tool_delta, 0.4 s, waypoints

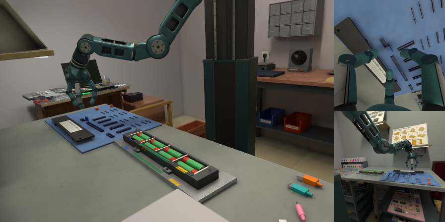R -368 223 945, 0 100 0, 94 0 -33, 56, tips 0 -36 153, 31 18 153, -31 18 152. Base. Camera 1161, -2 29 96, 100 8 0

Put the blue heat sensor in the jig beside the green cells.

R500500508500500500488t500509500i493496500m507496500 B500500500
